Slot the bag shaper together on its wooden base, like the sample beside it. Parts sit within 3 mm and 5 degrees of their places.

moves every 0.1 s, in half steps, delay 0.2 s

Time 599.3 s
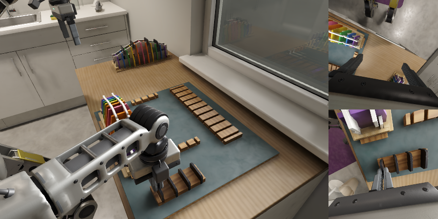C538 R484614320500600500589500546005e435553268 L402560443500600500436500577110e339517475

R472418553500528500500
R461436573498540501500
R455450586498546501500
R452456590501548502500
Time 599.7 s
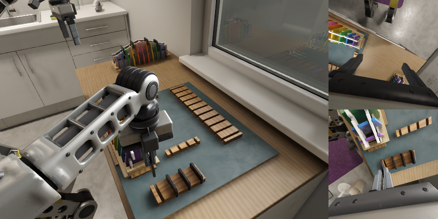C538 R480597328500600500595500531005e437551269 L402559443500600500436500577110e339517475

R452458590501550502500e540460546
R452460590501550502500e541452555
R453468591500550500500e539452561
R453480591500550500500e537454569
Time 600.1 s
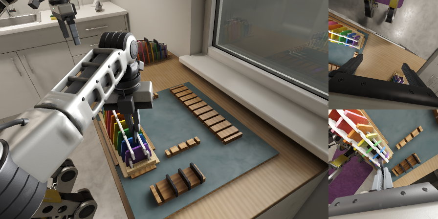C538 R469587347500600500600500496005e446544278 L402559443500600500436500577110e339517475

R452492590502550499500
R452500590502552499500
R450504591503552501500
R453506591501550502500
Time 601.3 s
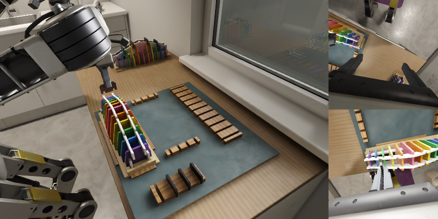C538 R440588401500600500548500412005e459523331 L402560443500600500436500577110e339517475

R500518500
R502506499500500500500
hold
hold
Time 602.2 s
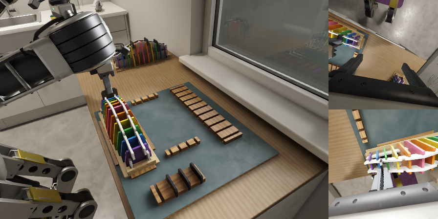C538 R440595403500600500546500411005e459526335 L402560443500600500436500577110e339517475

R500518500
R500518500
R500516500
R500510500
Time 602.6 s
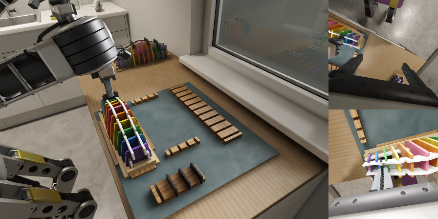C538 R440599403500600500546500411005e460528335 L402560443500600500436500577110e339517475

hold
hold
R499508498500500500511
hold
R500506500
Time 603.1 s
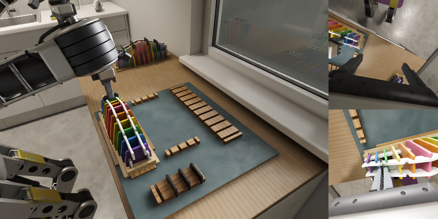C538 R440600403500600500546500411005e460529336 L402559443500600500436500577110e339517475

hold
R502488499500498500500e496486498
R504464495
R512450484500490500500
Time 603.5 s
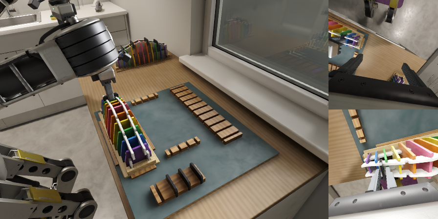C538 R440601403500600500546500411016e460529336 L402560443500600500436500577110e339517475

R523456464500480500500
R537470444500468500500
R550484430500460500500
R554496421500454500500
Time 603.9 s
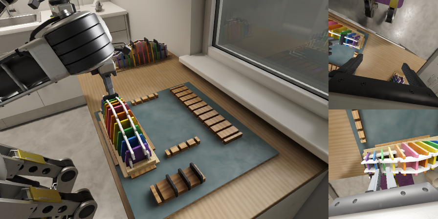C538 R442593399500600500553500415016e459525330 L402560443500600500436500577110e339517475

R555500418500454500500
R556500420499454498500
R554498421497452499500
R554498421497452499500e479522427
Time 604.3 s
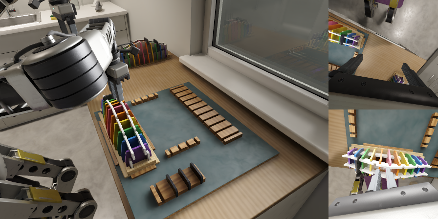C538 R454590383500600501577500436016e459530311 L402560443500600500436500577110e339517475

R554498421500454500500e473524425
R555498418500454500500e472526435
R555498418500452500500
R554498421500452500500
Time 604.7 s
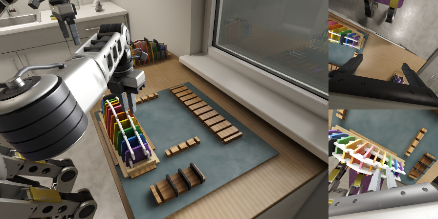C538 R465590365500600500594500466016e455536294 L402560443500600500436500577110e339517475

R554498421499452498500
R556510420497452499500
R556530420497452499500
R554548421500454500500
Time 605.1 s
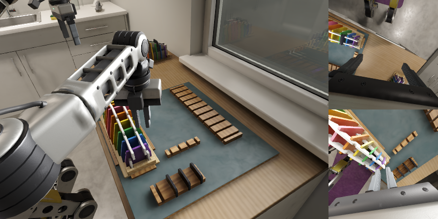C538 R477590348500600501600500500016e449542282 L402559443500600500436500577110e339517475

R551560425500456500500
R542574437499462498500
R531586457499472498500
R517578477500484500500
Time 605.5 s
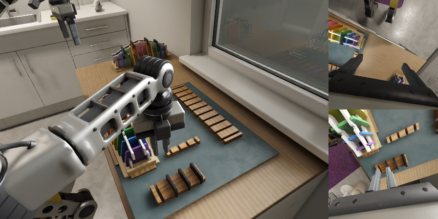C538 R489599331500600500594500533016e444548275 L402559443500600500436500577110e339517475

R507554492
R502528499
R500510500
hold
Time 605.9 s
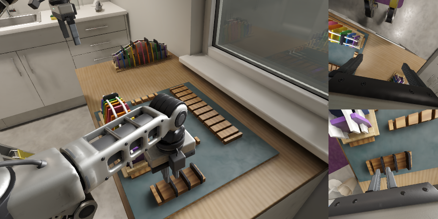C538 R493615325500600500589500546016e443550274 L402560443500600500436500577110e339517475

hold
hold
R498508501
R498514501499500498500
R500520500
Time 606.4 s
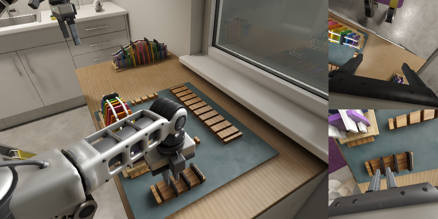C538 R493616325500600500589500546016e443550274 L402560443500600500436500577110e339517475

R500520500
R500516500
R500510500500500500484
hold
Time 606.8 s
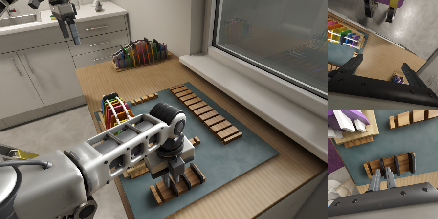C538 R493620325501600500589500546016e443550275 L402560443500600500436500577110e339517475

R500502500
hold
R500500500
R500490500
R500476500
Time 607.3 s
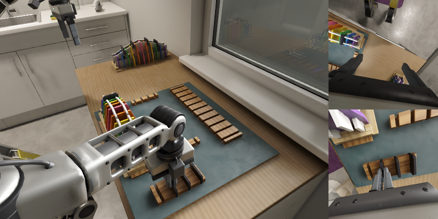C538 R493621325501600500589499546005e443550275 L402560443500600500436500577110e339517475

R500458500
R498442501500502500500
R493422511500508500500
R483410526500518500500
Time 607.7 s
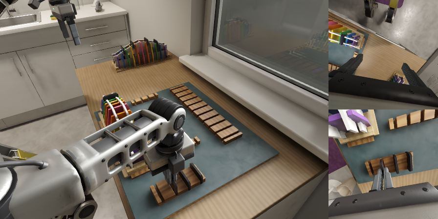C538 R493614325501600500589499546005e443550274 L402560443500600500436500577110e339517475

R467416547500532500500
R454432565501544502500e516478521
R446444575499552503500e520470528
R443452578498556501500
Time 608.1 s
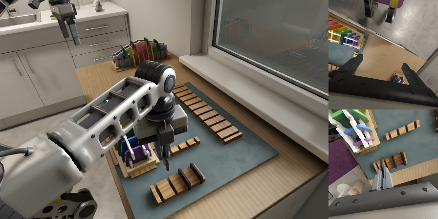C538 R488597332501600500596499529005e443548275 L402559443500600500436500577110e339517475

R444462580500556500500
R443476581501556502500
R442488579501558502500
R442492579501558502500
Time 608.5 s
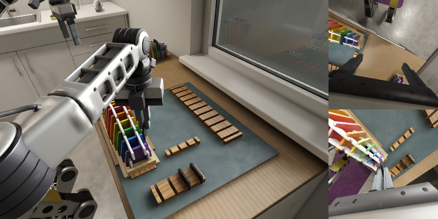C538 R476587349501600499599499489005e448542282 L402560443500600500436500577110e339517475

R443494581502556499500e525462560
R444496580502556499500
R444494580502558499500
R443496578501558502500
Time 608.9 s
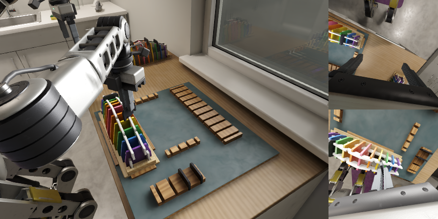C538 R463585366501600499587499450005e454535293 L402560443500600500436500577110e339517475

R445496577501554502500
R449496573501550502500e508466574
R462500554500538500500
R476506534502526499500
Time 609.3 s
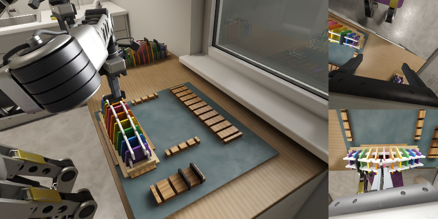C538 R451584383500600499560500420005e458528310 L402559443500600500436500577110e339517475

R490518515
R498526504501504502500
R500520500
R500506500500500500500
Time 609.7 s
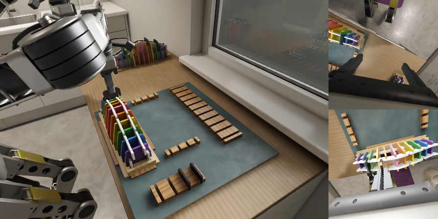C538 R446587389500600500546500411005e459525319 L402560443500600500436500577110e339517475

hold
hold
R502506499
R502510499501500497500
